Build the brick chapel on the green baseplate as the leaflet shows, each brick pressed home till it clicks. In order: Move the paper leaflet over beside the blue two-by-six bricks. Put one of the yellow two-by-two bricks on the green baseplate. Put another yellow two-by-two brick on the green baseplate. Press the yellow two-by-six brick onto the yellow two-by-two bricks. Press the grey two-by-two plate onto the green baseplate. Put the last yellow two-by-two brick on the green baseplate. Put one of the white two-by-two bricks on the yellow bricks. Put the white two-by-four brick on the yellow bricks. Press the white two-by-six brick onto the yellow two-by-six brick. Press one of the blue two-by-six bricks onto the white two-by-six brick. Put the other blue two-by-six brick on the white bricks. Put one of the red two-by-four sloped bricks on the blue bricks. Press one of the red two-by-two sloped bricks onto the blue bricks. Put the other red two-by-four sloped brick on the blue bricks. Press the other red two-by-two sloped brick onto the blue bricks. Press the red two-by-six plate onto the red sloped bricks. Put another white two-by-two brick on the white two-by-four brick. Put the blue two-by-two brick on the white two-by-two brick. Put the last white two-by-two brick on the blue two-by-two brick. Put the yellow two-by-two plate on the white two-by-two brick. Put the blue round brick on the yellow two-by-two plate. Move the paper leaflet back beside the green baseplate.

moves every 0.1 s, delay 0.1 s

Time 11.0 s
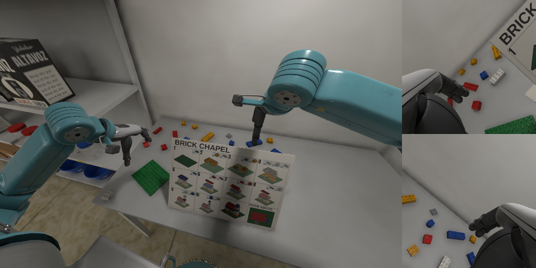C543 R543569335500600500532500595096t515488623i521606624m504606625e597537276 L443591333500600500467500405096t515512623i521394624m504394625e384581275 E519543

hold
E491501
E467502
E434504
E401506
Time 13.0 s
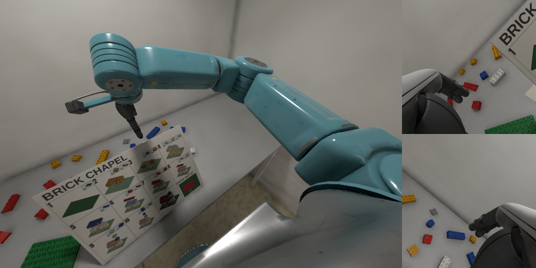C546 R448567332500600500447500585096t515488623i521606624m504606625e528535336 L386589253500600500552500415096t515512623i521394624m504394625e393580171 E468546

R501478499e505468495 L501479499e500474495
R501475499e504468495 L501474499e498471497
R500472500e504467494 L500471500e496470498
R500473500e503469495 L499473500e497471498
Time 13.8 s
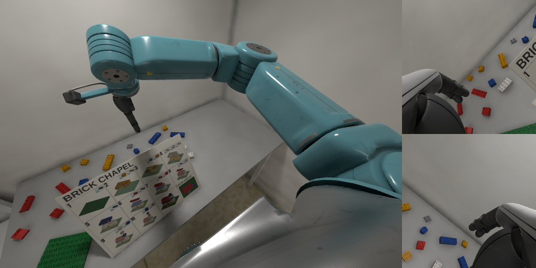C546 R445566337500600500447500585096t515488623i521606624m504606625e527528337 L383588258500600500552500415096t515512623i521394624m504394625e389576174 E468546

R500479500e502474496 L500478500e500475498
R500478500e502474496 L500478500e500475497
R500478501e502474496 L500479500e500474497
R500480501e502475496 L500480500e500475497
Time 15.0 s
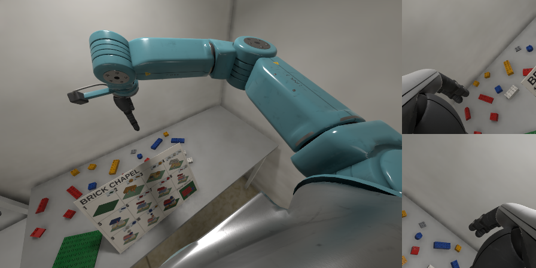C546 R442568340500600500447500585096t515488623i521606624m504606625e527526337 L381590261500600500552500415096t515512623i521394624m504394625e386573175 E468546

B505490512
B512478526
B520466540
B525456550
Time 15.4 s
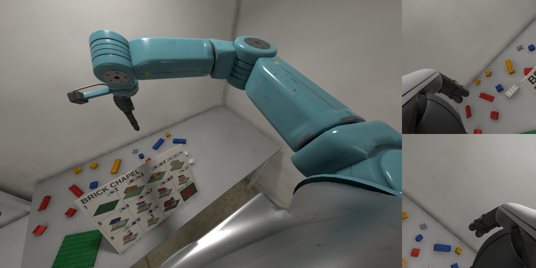C546 R442568341500600500447500585096t515488623i521606624m504606625e527526338 L381590262500600501552500415096t515512623i521394624m504394625e387573176 E468546

B528451557
B530450560
B529452558
B525457551
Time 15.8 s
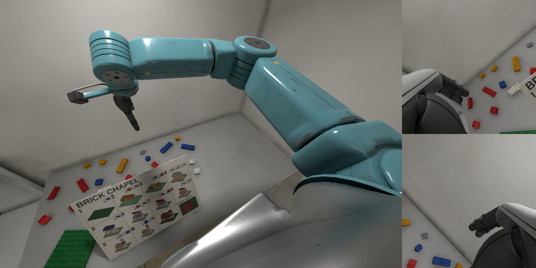C546 R442568340500600500447500585096t515488623i521606624m504606625e526526337 L381590261500600500552500415096t515512623i521394624m504394625e386573175 E468546

B520465540
B513477527
B506490513
hold
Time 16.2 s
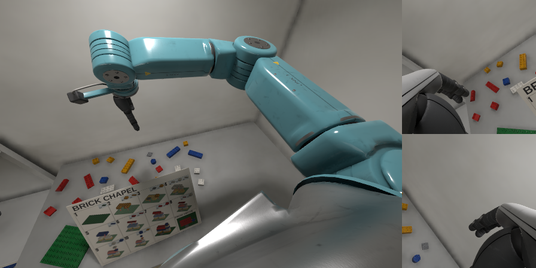C546 R442568340500600500447500585096t515488623i521606624m504606625e526526337 L381590261500600500552500415096t515512623i521394624m504394625e386573174 E468546

hold
hold
hold
hold
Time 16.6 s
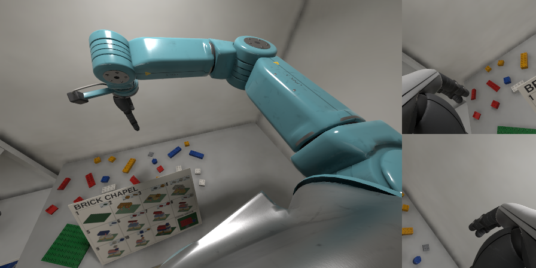C546 R442568340500600500447500585096t515488623i521606624m504606625e527526338 L381590261500600500552500415096t515512623i521394624m504394625e387573175 E468546

hold
hold
hold
hold
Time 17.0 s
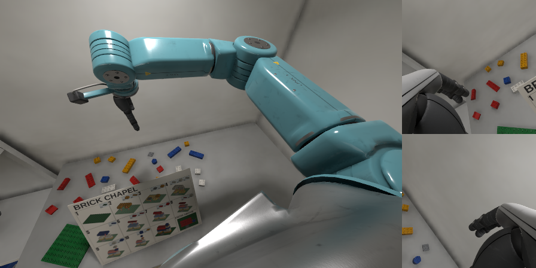C546 R442568340500600500447500585096t515488623i521606624m504606625e527526337 L381590261500600500552500415096t515512623i521394624m504394625e387573175 E468546

R499506496498501499500t500504501i500496501m500496500 L499505495500499500500
R497512490496502497500t500510501i500490501m500490500 L498511489500498500500
R495520483493503496500t500510501i500488501m500488500 L498519483500497500500
R494527478491504495500t500512500i500488500m500488500 L497525478500496500500
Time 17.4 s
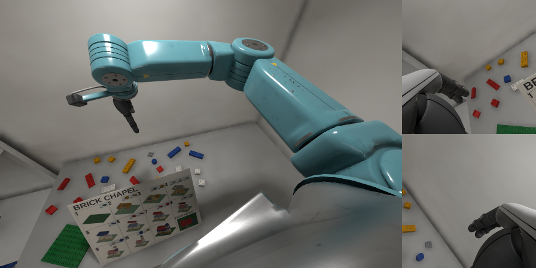C546 R442570338502600497449504586094t515492624i521600625m504602625e525527337 L381592259500600500554500416096t515512623i521394624m504394625e388575172 E468546

R494534475488505494500t500512500i500489500m500488500 L497531472500495500500
R493537472487505493500t500512500i500489500m500488500 L496534468500494500500
R492539470486505493500t500503500i500501500m500497500 L496536467499493500500
R492540470486505493500t500510500i500495500m500498500 L496536467499493500500
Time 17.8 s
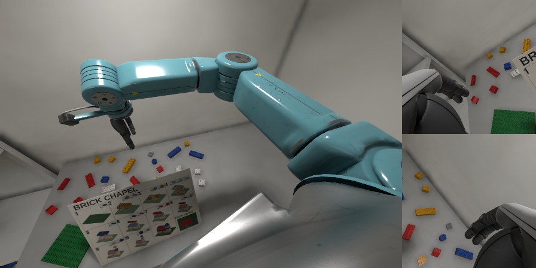C546 R439584327510598481455522587063t515507624i521585626m504586625e517534334 L379605248500600501559501420096t515512623i521394624m504394625e403583161 E468546

R493541471487505494500t500501500i500498500m500498500 L496536467500494500500
R493541473488505495500t500504500m500495500 L496536467500494500500
R494538479490504496500t500502500i500497500m500495500 L496536468500494500500
R496534485492503497500t501513498i500491499m500497499 L496536469500494500500
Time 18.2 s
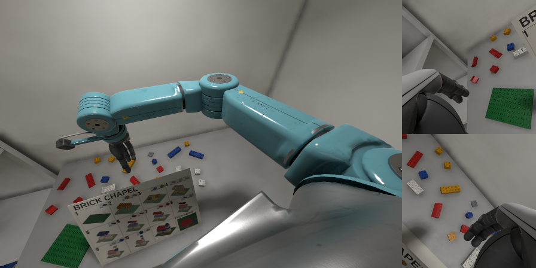C546 R437601314517591461465542584056t515512625i521583626m504583625e509544330 L377620234500600500567500426096t515512623i521394624m504394625e422587151 E468546

R498526491t500501500i500499500m500498500 L496537470499494501500
R499518495498501500500t500507499i500495499m500496499 L497538472499495500500
R500509498t499495500i500502500m500500501 L497536477500496500500
Rt500496500m500501500 L498532483500496500500
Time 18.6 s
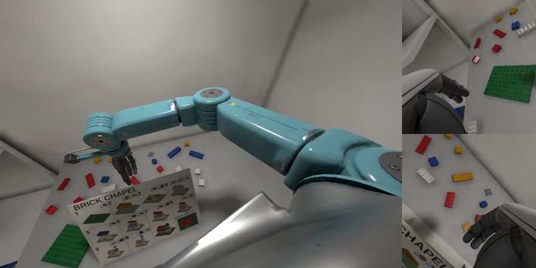C546 R435612310518587454469550581045t515518624i521578625m504579625e507551327 L376636221500600500573500431096t515512623i521394624m504394625e436587146 E468546

L499524490
L500516495
Ri500501500 L500508498
L500503500
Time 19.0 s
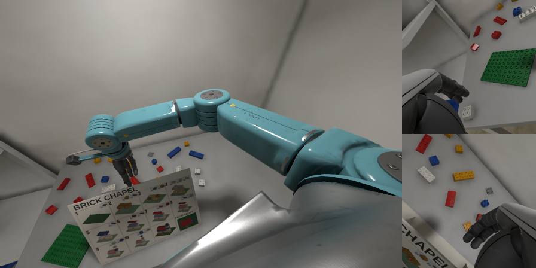C546 R436613309518587453469550581049t515515624i521579625m504580625e507552327 L375646216500600500575500434096t515512623i521394624m504394625e440588146 E468546

hold
hold
L500500500 E502500
E518501
E547503
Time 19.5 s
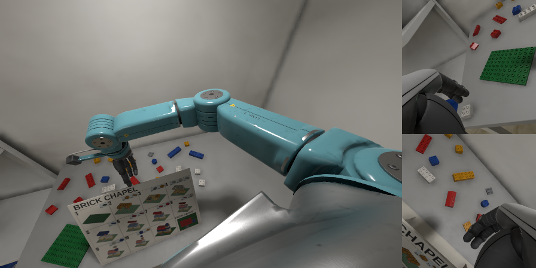C546 R436613309518587453469550581050t515514624i521579625m504580625e507552327 L375647216500600500575500434096t515512623i521394624m504394625e440588147 E469546

E582505
E610507
E624508
E621508
